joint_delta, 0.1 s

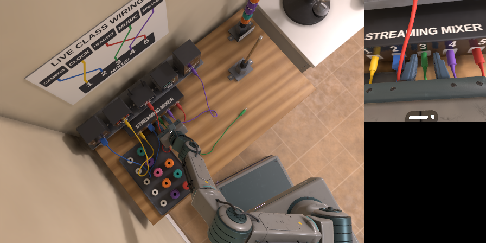R joints -61 62 -36 102 6 -23 -144, 654 327 32, 79 18 -59, 22 -98 0, 29. Torso joints 485. Camera 455 333 1206, 13 -7 -99, -45 -89 0

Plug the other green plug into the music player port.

R491488495515500498499500
